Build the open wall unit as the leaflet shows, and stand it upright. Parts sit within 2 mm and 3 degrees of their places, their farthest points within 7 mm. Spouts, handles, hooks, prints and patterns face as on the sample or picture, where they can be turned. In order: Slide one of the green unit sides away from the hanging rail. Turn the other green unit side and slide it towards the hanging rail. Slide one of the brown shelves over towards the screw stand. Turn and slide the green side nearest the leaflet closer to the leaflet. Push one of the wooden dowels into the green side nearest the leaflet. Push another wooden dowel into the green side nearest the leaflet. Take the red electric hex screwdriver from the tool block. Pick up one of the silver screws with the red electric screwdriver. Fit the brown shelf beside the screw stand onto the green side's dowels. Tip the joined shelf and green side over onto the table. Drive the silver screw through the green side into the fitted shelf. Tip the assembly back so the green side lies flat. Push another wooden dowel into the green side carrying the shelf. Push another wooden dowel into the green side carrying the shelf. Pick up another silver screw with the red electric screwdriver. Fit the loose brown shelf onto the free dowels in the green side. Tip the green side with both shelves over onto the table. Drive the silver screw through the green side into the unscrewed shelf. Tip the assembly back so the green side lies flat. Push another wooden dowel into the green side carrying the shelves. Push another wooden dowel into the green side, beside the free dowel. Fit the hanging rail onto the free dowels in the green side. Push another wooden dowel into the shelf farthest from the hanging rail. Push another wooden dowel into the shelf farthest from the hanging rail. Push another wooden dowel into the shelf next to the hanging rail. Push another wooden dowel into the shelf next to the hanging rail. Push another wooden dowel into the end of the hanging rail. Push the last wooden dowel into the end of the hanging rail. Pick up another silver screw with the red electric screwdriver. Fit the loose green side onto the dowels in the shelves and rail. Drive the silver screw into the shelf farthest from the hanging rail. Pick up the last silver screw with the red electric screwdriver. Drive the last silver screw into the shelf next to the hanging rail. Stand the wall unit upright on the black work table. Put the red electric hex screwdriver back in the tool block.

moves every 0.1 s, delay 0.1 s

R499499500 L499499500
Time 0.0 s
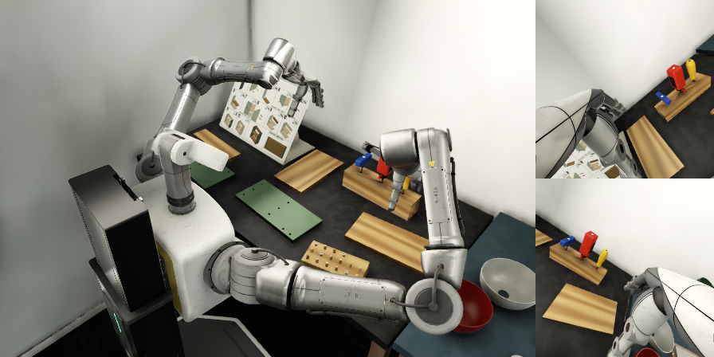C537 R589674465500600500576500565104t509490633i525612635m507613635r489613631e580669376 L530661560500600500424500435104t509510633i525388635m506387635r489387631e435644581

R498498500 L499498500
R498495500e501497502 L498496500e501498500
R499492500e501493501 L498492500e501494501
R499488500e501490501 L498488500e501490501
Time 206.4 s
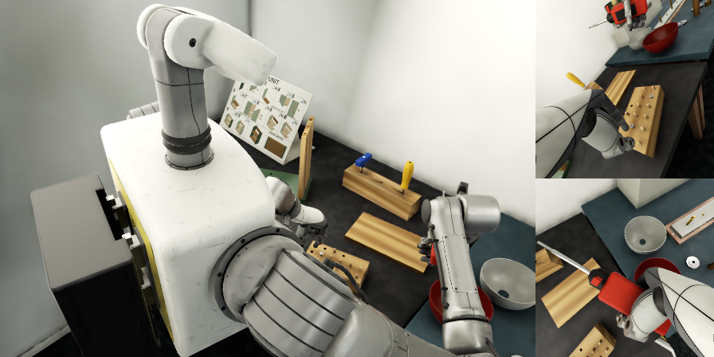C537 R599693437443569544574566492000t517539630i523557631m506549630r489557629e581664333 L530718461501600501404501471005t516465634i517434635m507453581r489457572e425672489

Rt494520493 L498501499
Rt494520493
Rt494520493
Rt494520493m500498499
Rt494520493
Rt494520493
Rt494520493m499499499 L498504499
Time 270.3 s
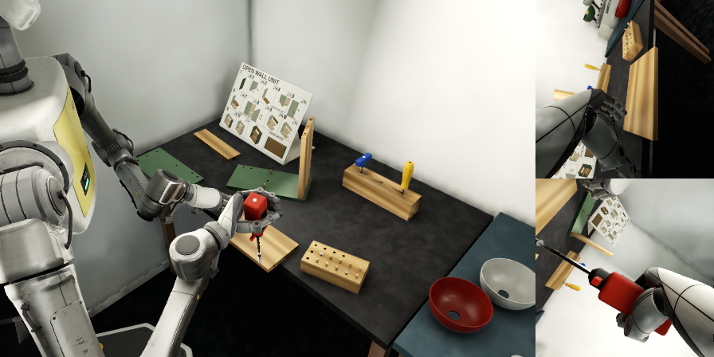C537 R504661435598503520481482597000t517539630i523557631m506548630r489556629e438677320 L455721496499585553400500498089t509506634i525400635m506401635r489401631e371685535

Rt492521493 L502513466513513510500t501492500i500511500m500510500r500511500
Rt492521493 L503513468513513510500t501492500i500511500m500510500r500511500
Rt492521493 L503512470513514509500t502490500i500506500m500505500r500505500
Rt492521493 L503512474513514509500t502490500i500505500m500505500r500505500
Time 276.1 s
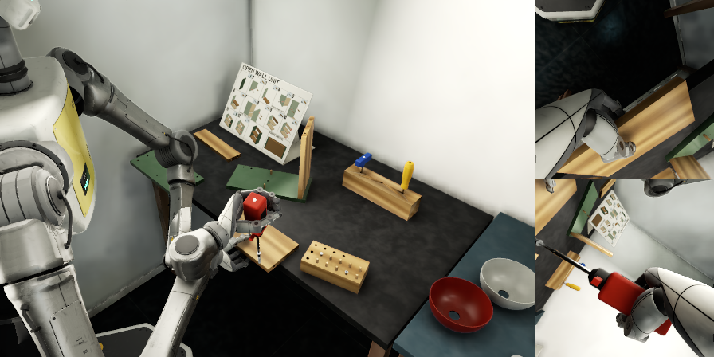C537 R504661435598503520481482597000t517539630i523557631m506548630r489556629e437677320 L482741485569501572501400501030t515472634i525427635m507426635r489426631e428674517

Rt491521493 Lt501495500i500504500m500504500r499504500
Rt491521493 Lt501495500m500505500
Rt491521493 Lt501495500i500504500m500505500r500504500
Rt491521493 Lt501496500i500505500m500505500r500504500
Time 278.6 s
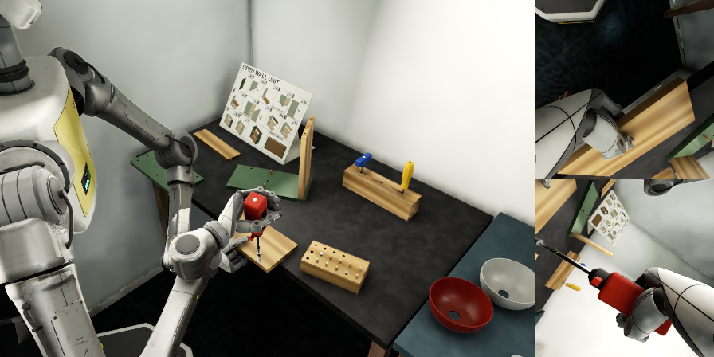C537 R504661435598503520481482597000t517539630i523557631m506548630r488556629e437677320 L481741484569501572501400500010t516464634i520438635m506438635r489438631e427675516

Rt491521493 Lt503465484r500506498
Rt491521493 Lt502472488i504521491m500508496r500504498
Rt491521493 Lt500489497i503507498m500503499r500502499
Rt491521493 Lt500501500i498500500m500499500r501500500
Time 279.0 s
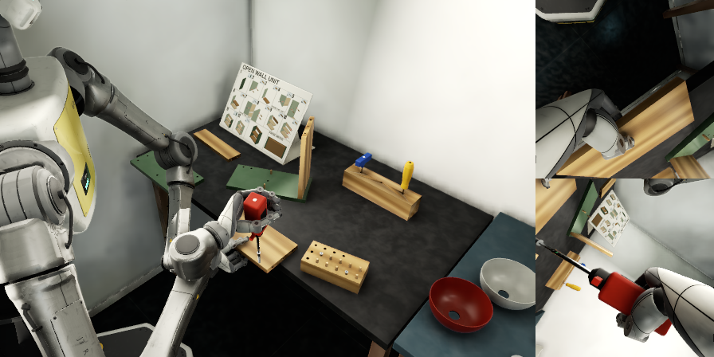C537 R504661435598503520481482597000t517539630i523557631m506548630r488556629e437677320 L481741484569500572501400500010t516464634i522438635m506438635r489438631e427675516

Rt491521493 Li493499500r500499500
Rt491521493
Rt491521493 Lt500500499i498500499m500500499r500499500
Rt491521493 Lt500502500i499498499m500497500r500497500
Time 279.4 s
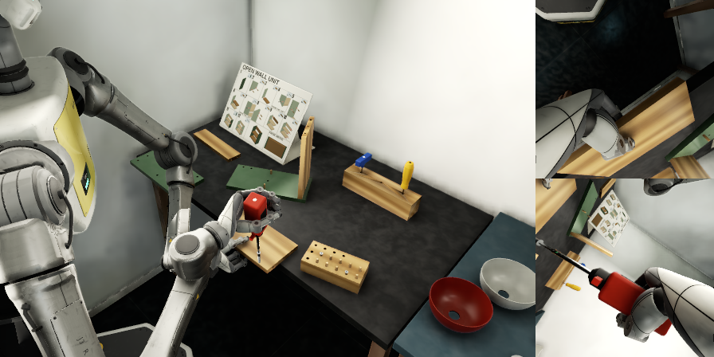C537 R504661435598503520481482597000t517539630i523557631m506548630r488556629e437677320 L481741483569501572500400500014t516466634i518436636m506436635r489436631e427675516

Rt491521493 Lt499505500i501495499m500495500r500494499
Rt491521493 Lt499503500i503495500r500494500
Rt491521493r501498499 Li504496500m501497500
Rt491521492
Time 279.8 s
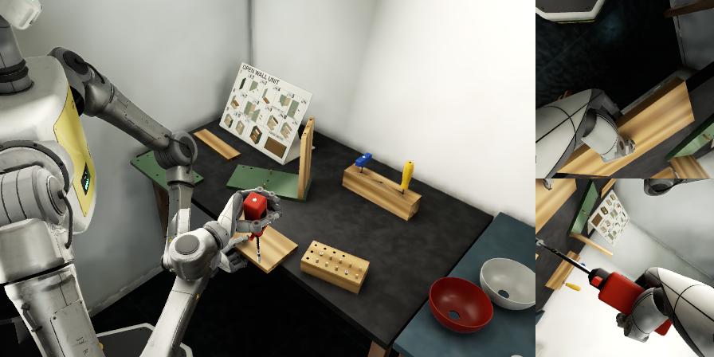C537 R504661435598503520481482597000t517539630i523557631m506548630r488556629e437677320 L481741483569500572500400500023t515470634i520431635m506431635r489430631e427675516

Rt491521492 L500499501500499500500t500500501i503499501
Rt491521493r500499500 L500499502500498499500
Rt491520493 Li502500500
Rt491520493
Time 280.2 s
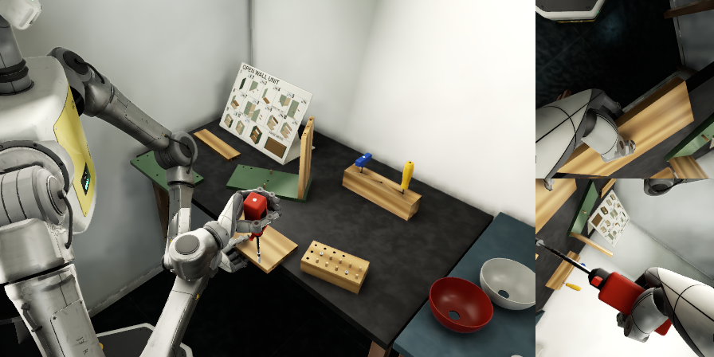C537 R504661435598503520481482597000t517539629i523557631m506548630r489556629e437677320 L481741484568500573500400500024t515470634i524430636m506430635r489429631e427675516

Rt491520493r500498499
Rt491520493 L500499500
Rt491520493
Rt491520493r500499500
Rt491520493 Lt501496499i500502500m500502500r500503500
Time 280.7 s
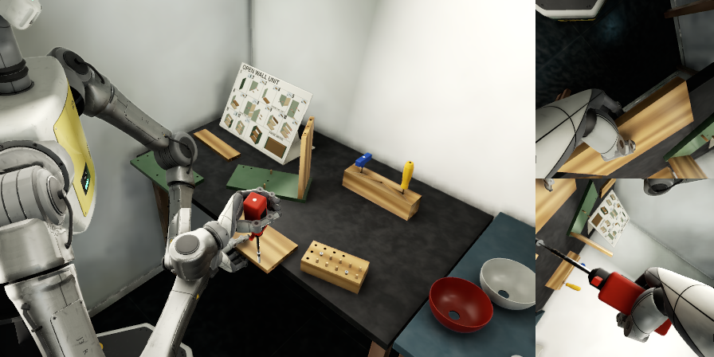C537 R504661435598503520481482597000t517539629i523557631m506548630r489556629e437677320 L481741484568500573500400500024t515470635i525430635m507430635r489429631e427675516

Rt490520493 Lt501494500i500504501m500504501r500505500
Rt490520493 Li500504500r500505500
Rt490520493 Lt501496500i500505500m500505500r500505500
Rt490520493 Lt500499500i500506500m500506500r500505500
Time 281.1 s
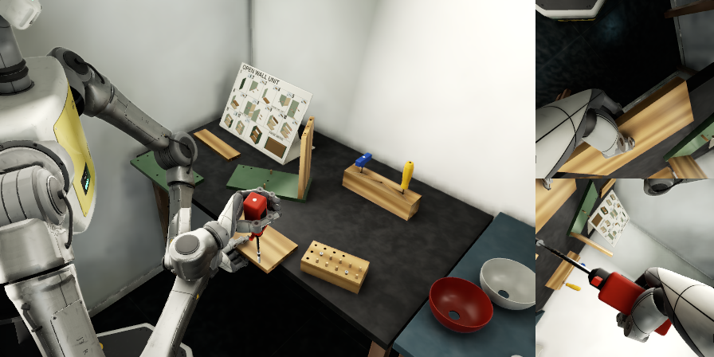C537 R504661435598503520481482597000t517539629i523557631m506548630r489556629e437677320 L481741484568500573500400500015t516465635i525434636m506433636r489434631e427675516

Rt490520493r500498499 Li500501500m500503500r500501500
Rt490520493 Lt501486496i499506497m500503498r500503499
Rt490520493 Lt503472489i498513494m500507496r500505498
Rt490520493r500499500 Lt505462482i497520491m499511494r500506498
Rt490520493 Lt504464483
Rt490520493 Lt504464483r500507497
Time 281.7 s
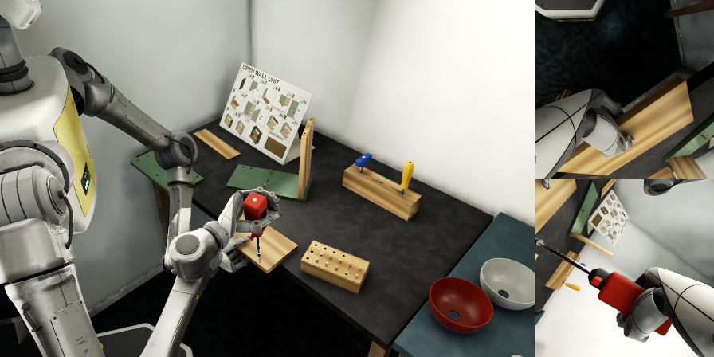C537 R504661435598503520481482597000t517539629i523557631m506548630r489556629e437677320 L481741484568500573500400500010t516462634i525436635m506436635r489436632e427675516

Rt490520493 Lt504464483m500511495
Rt490520493 Lt504464483
Rt490520493 Lt504464483r500506498
Rt490520493r500498499 L498498501t504464483
Rt490520493 L498495501t504464483
Rt490520493 L499491500t504464483
Rt490520493r500499500 L500487500t504465483
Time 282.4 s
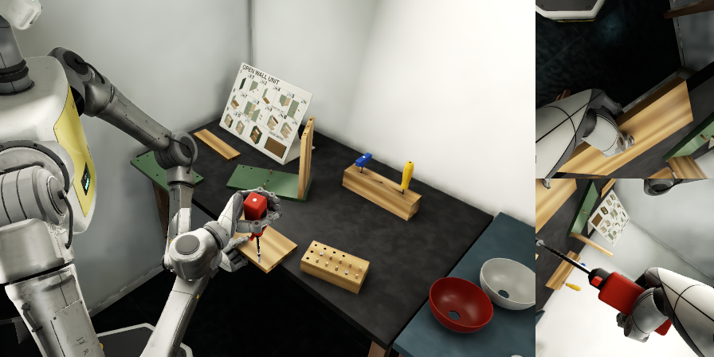C537 R504661435598503520481482597000t517539629i523557631m506548630r489555629e437677320 L481740484568500573500400500010t516462634i525436635m507436635r489436632e427675517

Rt490520493 L499486501t504465483
Rt490520493 L499488501t504464483
Rt490520493 L499489500t504464483
Rt490520493 L499491500t504464483
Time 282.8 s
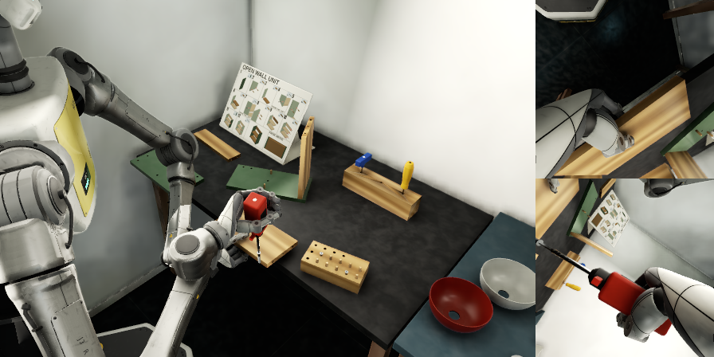C537 R504661435598503520481482597000t517539629i523557631m506548630r489556629e437677320 L481735484568501573500400501010t516462634i525436635m507436635r489436631e428674519

Rt490520493 L499494500501501500500t504464483
Rt490520493r500498499 Lt504464483
Rt490520493 Lt504464483
Rt490520493 Lt504465483
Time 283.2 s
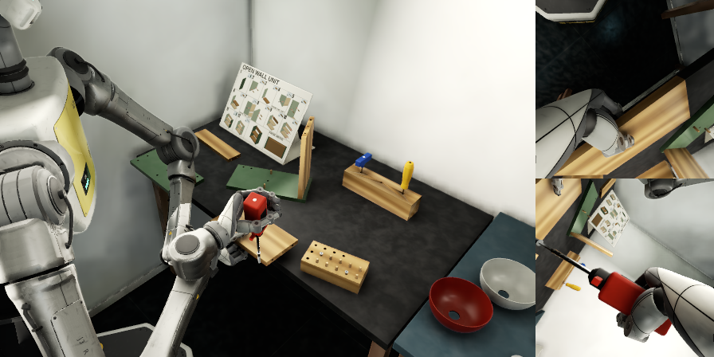C537 R504661435598503520481482597000t517539629i523557631m506548630r489556629e437677320 L481733484569501572501400500010t516462634i525436635m507436635r489436631e428673519

Rt490520493r500499500 Lt504465483
Rt490520493 L499500500t504465483
Rt490520493 L498503499500500499500t504465483
Rt490520493 L497507498t503465483
Rt490520493 L496510498t503465483
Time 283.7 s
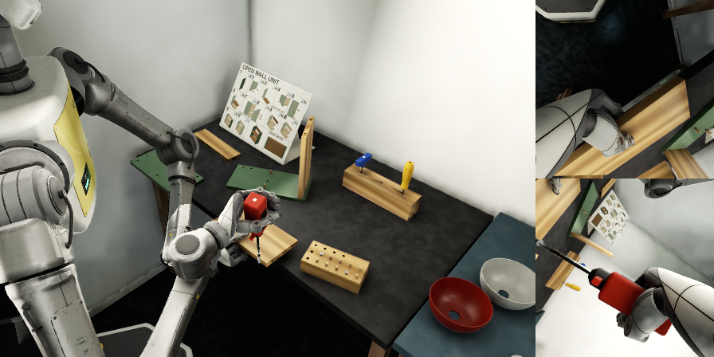C537 R504661435598503520481482597000t517539629i523557631m506548630r489556629e437677320 L481735484569500573500400500010t516462634i525436635m507436635r489436631e428673519

Rt490520493 L496511498t503465483
Rt490520493 L497509499t503465483
Rt490520493r500498499 L498507500t503465483
Rt490520493 L499504500t503465483
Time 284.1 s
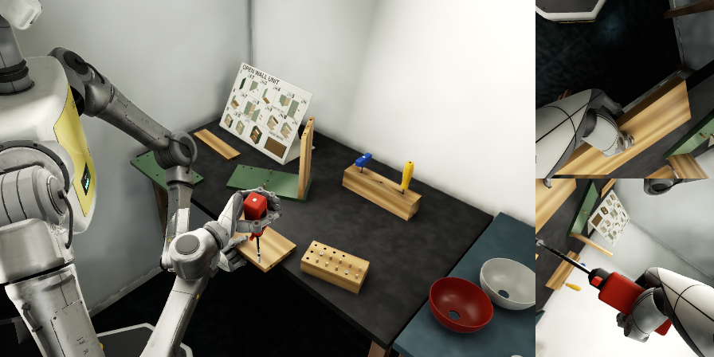C537 R504661435598503520481482597000t517539629i523557631m506548630r489556629e437677320 L480740483569500573500400500010t516462634i525436635m507436635r489436631e427676516

Rt490520493 L499502500t503465483r500507497
Rt490520493r500499500 Lt503465483
Rt490520493 Lt503465483
Rt490520493 Lt503465483
Rt490520493 Lt503465483
Rt490520493 L499499500t501479492i498511496m499506497r500504499
Rt490520493 Lt500498500i500501500m500501500r500501500
Rt490520493 Lt500501500i500499500m500499500r500499500
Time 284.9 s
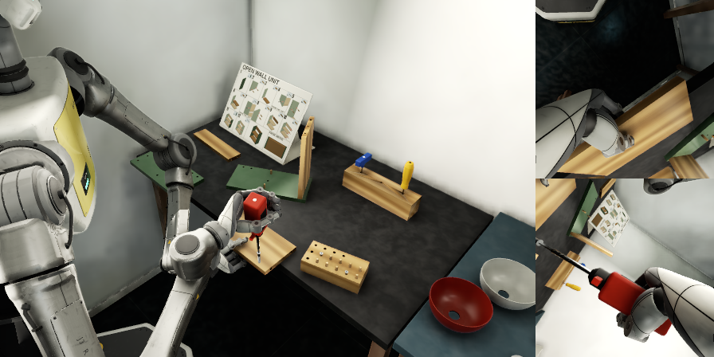C537 R504661435598503520481482597000t517539629i523557631m506548630r489556629e437677320 L480741483569500573500400500011t516462634i525436635m507435635r489435632e427676516

Rt490520493r500498499
Rt490520493 Lt500500499i500500499m500499499r500499499
Rt490520493 Li500499500
Rt490520493r500499500 Lt499504500i500496500m500496500r500496500
Rt490520493 Lt499507500i500493500m500495500r500495500
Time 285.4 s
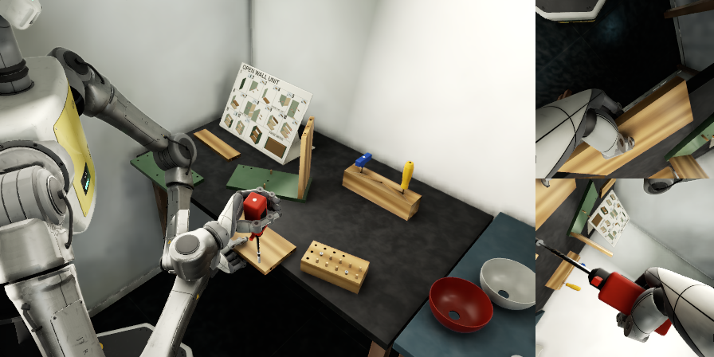C537 R504661435598503520481482597000t517539629i523557631m506548630r489555629e437677320 L480741483569500573500400500015t516465634i525433635m507433635r489433631e427676516

Rt490520493 Lt499505500i500496500m500497500
Rt490520493 Lt500502500i500499500
Rt490520493 L500500502
Rt490520493 L502500504i500501500
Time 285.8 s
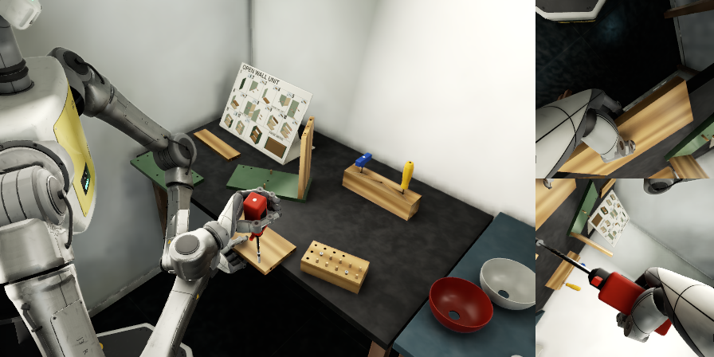C537 R504661435598503520481482597000t517539629i523557631m506548630r489556629e437677320 L480741483569500572500400500025t515470634i525429635m507429635r489429631e426676516

Rt490520493 L503500505
Rt490520493 L503500504
Rt490520493r500498499
Rt490520493
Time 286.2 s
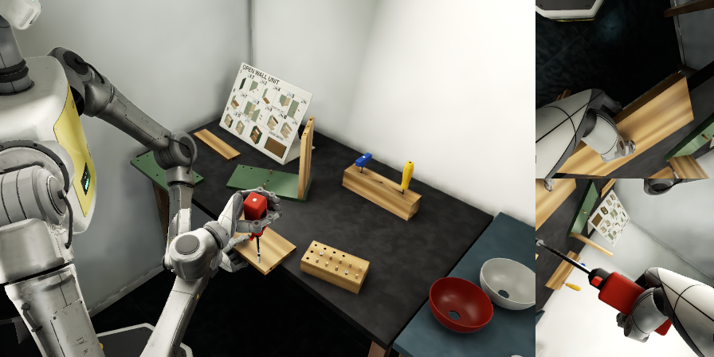C537 R504661435598503520481482597000t517539629i523557631m506548630r489556629e437677320 L482741484569500573500400500025t515470634i525429635m507429635r489429631e427675516

Rt490520493 L499499501
Rt490520493r500499500
Rt490520493
Rt490520493 Lt500497500i500502500m500503500r500503500
Rt490520493 Lt501495500i500504500m500505500r500505500
Rt490520493 Li500504500m500505500
Rt490520493 Lt501496500i500504500m500505500r500505500
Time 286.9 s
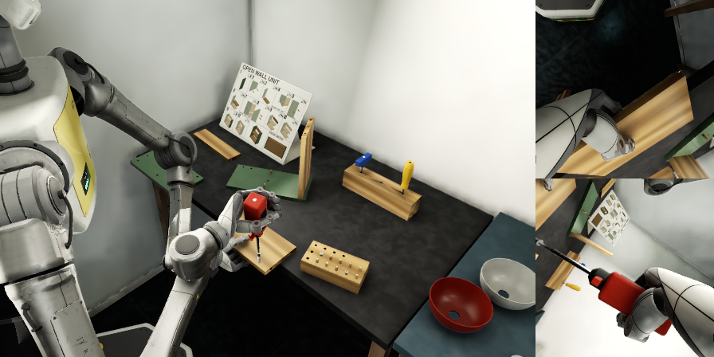C537 R504661435598503520481482597000t517539629i523557631m506548630r489556629e437677320 L482741484569500572500400500017t516466634i525433635m507434635r489433631e427675517

Rt490520493 Lt501496500i500504500m500505500r500505500
Rt490520493 Lt500501500i500504500m500502500r500505500
Rt490520493r500498499 Li500505500m500500499r500500499
Rt490520493 Lt501492498i499503499m499503499r500502499
Rt490520493 Lt502478493i498510496m499507497r500503499
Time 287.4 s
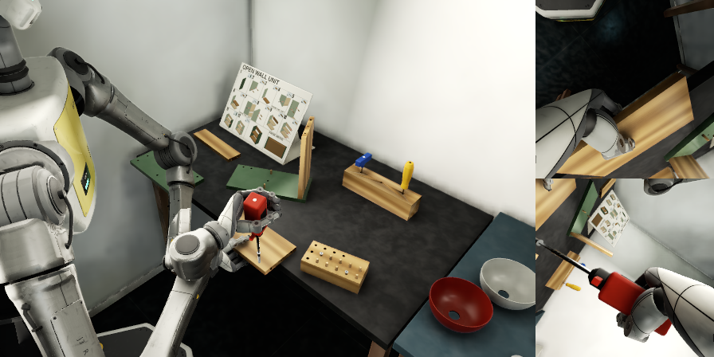C537 R504661435598503520481482597000t517539629i523557631m506548630r489555629e437677320 L482741484569500573500400500014t516467634i525437636m507436635r489436631e427675517

Rt490520493r500499500 Lt504466486i497517492m499511496r500504499
Rt490520493m500498499 Lt504463483i497520491m500512495r500506498
Rt490520493 Lt504464483
Rt490520493m500499499 Lt504464483
Rt490520493 Lt504464483m499512494
Rt490520493 L499498500t504464483
Rt491520493m500501501r500498499 L499495500t504464483
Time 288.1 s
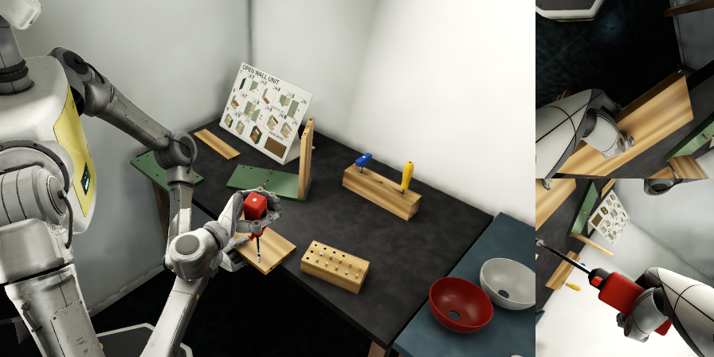C537 R504661435598503520481482597000t517539629i523557631m506548629r488556629e437677320 L482741484569500572500400500010t516463634i524437635m507437635r488437631e427675517

Rt491520493 L499491501t503465483
Rt491520493 L499487501499501500500t503465483e506493507
Rt491520493r500499500 L499486501t503465483
Rt491520493 L500487500t503465484
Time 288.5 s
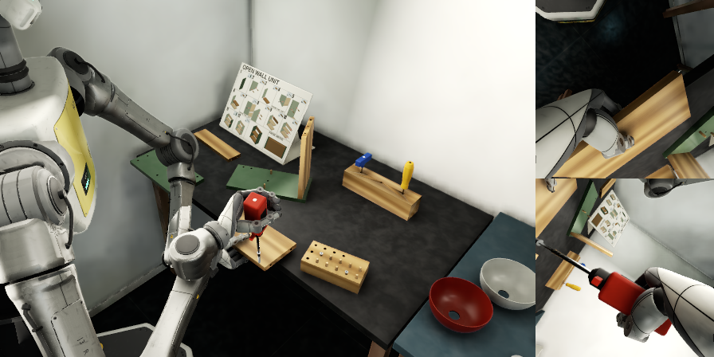C537 R504661435598503520481482597000t517539629i523557631m506549630r488555629e437677320 L482737485570501572501400501010t516463634i524437635m506437635r488437631e428674518

Rt491520493 L500490500501500499500t503465484
Rt491520493 L499492500t503465484
Rt490520493 Lt503465483
Rt490520493 L499497501t502465484
